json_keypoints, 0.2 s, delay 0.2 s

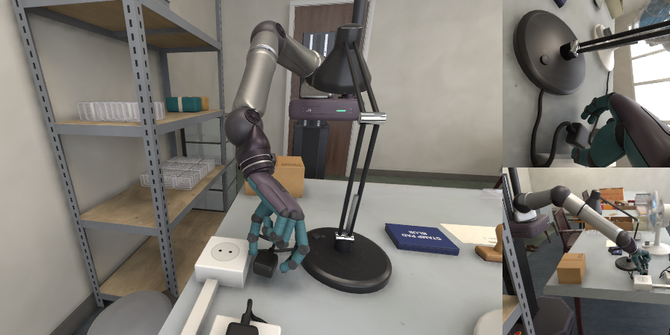R 757 -113 47, 40 -21 -89, 36 93 -6, 47, tips 15 16 125, 24 77 125, 6 77 125, -10 40 66, -21 39 59. Camera 1074 -88 307, -93 -17 -31, -18 98 0
{"arm": {"points": [709.5, -88.9, 154.0, 745.5, -144.6, 48.6, 769.2, -82.3, 44.9], "thumb": [14.8, 15.5, 124.6], "index": [23.7, 77.3, 125.4], "middle": [6.2, 77.3, 125.3], "ring": [-9.6, 39.8, 65.7], "little": [-21.3, 39.1, 59.5]}}

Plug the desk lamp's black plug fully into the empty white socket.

{"arm": {"points": [709.5, -88.3, 145.5, 746.1, -144.1, 40.3, 770.2, -81.9, 36.9], "thumb": [14.9, 15.6, 124.6], "index": [23.7, 77.4, 125.4], "middle": [6.1, 77.4, 125.3], "ring": [-9.6, 40.6, 65.7], "little": [-20.7, 39.6, 59.3]}}
